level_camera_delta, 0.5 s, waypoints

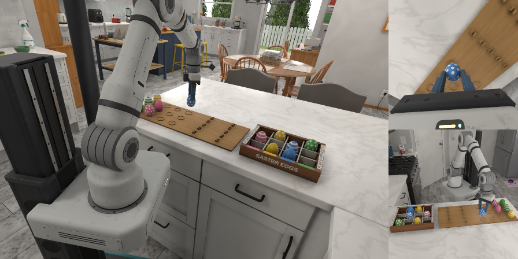R 10 372 1002, 0 100 0, 23 0 -97, 36. Base. Camera 475, 3 48 87, 100 -6 0

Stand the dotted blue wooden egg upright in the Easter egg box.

R670486391499501499498 B500500500
